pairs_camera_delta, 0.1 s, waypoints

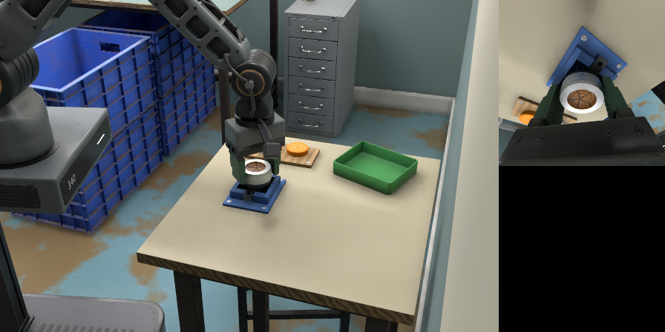R 12 7 1099, 2 86 52, -90 24 -37, 58. Base. Camera 623, -2 -86 -52

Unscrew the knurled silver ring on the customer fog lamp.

position x=+0 y=+0 z=+0 rotation rx=-0.6 ry=-22.7 rz=-13.7 grip=-10 | base forward=+0 left=+0 turn_left=+0.0
